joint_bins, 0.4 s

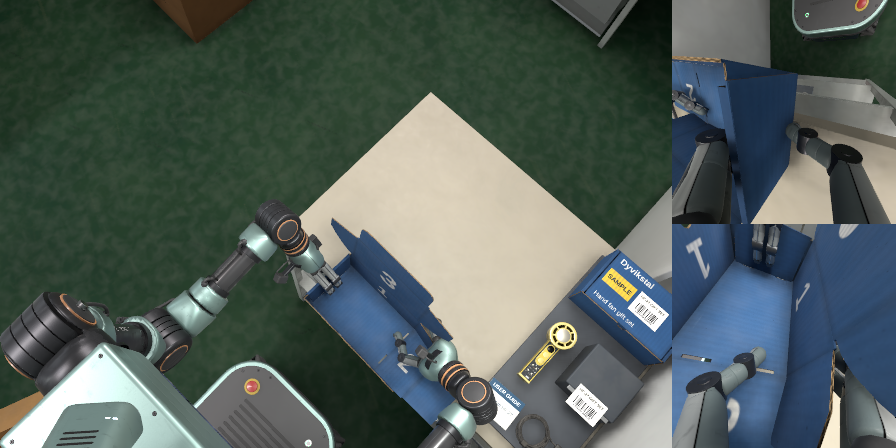R joints 10 8 73 64 -79 -26, 502 -108 846, 15 81 -56, 93 7 36, 40, tips 0 -29 145, 12 28 146, -12 28 147. L joints 6 -5 92 25 -95 -88, 455 93 846, 3 -50 -87, 4 87 -50, 13, tips 0 11 144, 12 -20 145, -12 -20 145. Torso joints 801. Base. Camera 267 -115 2234, 21 19 -96, 69 -73 0

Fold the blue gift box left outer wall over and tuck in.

128 128 128 128 128 128 87 128 128 128 128 128 128 128 128 128 128 128 128 128 128 128 72 128 142 129 128 125 129 128 126 129 128 128 128 128
